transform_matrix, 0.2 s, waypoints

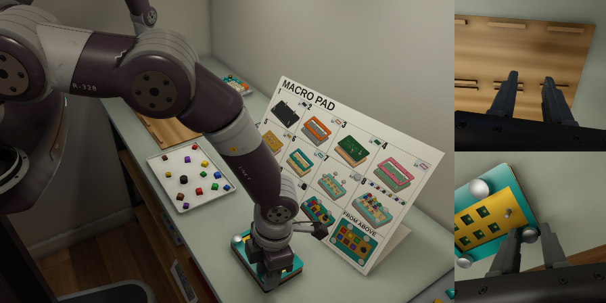R 499 -315 44, -1 0 -100, 2 -100 0, 31. L 365 441 120, -1 -1 -100, -15 99 0, 36. Base. Camera 321 -674 683, 20 75 -63, 96 -27 -1
right matrix: 1.000 0.016 -0.006 0.499 0.016 -1.000 0.000 -0.315 -0.006 0.000 -1.000 0.044; gripper: 0.031
left matrix: -0.989 -0.148 -0.007 0.365 -0.148 0.989 -0.005 0.441 0.007 -0.004 -1.000 0.120; gripper: 0.036
base: 0.000 0.000 0.000

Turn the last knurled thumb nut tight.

right matrix: 1.000 0.016 -0.007 0.499 0.016 -1.000 0.000 -0.315 -0.007 0.000 -1.000 0.043; gripper: 0.036
left matrix: -0.989 -0.148 -0.006 0.365 -0.148 0.989 -0.005 0.441 0.007 -0.004 -1.000 0.120
